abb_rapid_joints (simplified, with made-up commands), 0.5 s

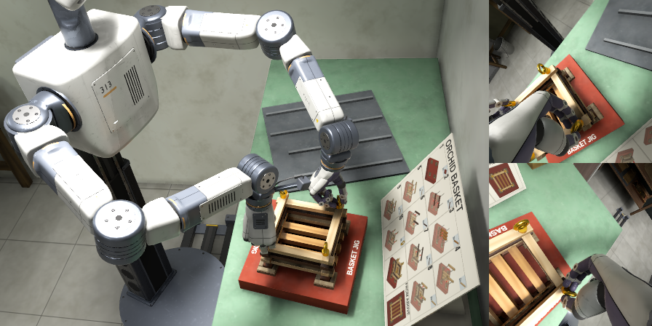R joints 79 22 -95 88 -105 89 -51, 524 -47 178, -27 38 -88, 40 -79 -47, 11, tips 15 34 124, 23 59 125, 6 61 124, -10 40 65, -21 39 58. L joints 90 17 -116 60 -66 71 47, 640 126 178, 47 2 -88, 86 18 47, 12, tips 15 -34 124, 23 -62 125, 6 -60 124, -10 -40 65, -21 -39 59. Torso joints 840. Base. Camera 968 -680 1198, -43 57 -70, 86 49 -12
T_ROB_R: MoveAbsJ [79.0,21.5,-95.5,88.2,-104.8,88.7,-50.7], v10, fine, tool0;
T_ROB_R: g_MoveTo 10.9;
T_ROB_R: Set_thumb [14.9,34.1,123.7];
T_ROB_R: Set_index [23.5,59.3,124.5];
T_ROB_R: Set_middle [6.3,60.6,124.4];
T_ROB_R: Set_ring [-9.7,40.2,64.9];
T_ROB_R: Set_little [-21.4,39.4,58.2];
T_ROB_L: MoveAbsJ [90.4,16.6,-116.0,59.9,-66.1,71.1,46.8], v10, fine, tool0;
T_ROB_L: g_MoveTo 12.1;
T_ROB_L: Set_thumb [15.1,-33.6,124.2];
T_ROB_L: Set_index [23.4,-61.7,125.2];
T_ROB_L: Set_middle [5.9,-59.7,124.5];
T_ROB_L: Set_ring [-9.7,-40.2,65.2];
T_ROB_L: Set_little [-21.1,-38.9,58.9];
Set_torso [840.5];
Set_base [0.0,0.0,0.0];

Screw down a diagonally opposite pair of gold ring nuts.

T_ROB_R: MoveAbsJ [74.8,22.5,-89.6,88.8,-98.6,92.5,9.8], v50, fine, tool0;
T_ROB_R: g_MoveTo 0.0;
T_ROB_R: Set_thumb [15.5,41.5,121.5];
T_ROB_R: Set_index [22.9,56.3,123.4];
T_ROB_R: Set_middle [6.4,56.3,123.5];
T_ROB_R: Set_ring [-9.7,40.2,59.8];
T_ROB_R: Set_little [-20.8,39.2,54.2];
T_ROB_L: MoveAbsJ [90.7,17.5,-116.3,61.5,-74.3,77.6,-12.0], v20, fine, tool0;
T_ROB_L: g_MoveTo 0.0;
T_ROB_L: Set_thumb [15.9,-42.0,122.3];
T_ROB_L: Set_index [23.3,-56.2,124.2];
T_ROB_L: Set_middle [5.9,-57.4,124.1];
T_ROB_L: Set_ring [-9.6,-40.1,59.1];
T_ROB_L: Set_little [-20.7,-39.0,54.7];
